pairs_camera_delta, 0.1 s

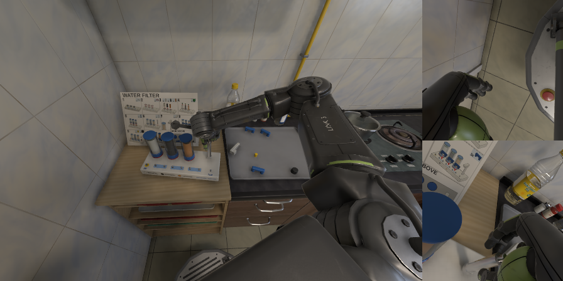R -17 18 648, 2 71 71, 21 -69 69, 28, tips 15 25 125, 23 69 125, 6 68 125, -10 40 66, -21 39 60. L -236 804 543, 54 84 1, 69 -43 -58, 96, tips 15 12 123, 21 -106 124, 4 -106 125, -13 -107 122, -28 -104 102. Base. Head -25 45. Camera 1439, 0 -71 -71

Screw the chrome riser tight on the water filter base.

R: position x=+2 y=+0 z=+0 rotation rx=-0.5 ry=-16.6 rz=-15.9 grip=-1 thumb thumb_x=+0 thumb_y=+0 thumb_z=+0 index index_x=+0 index_y=+0 index_z=+0 middle middle_x=+0 middle_y=+0 middle_z=+0 ring ring_x=+0 ring_y=+0 ring_z=+0 little little_x=+0 little_y=+0 little_z=-1 | L: position x=+0 y=+0 z=+0 rotation rx=+0.0 ry=-0.1 rz=+0.0 | base forward=+0 left=+0 turn_left=+0.0 | head pan=+0.1 tilt=+0.0
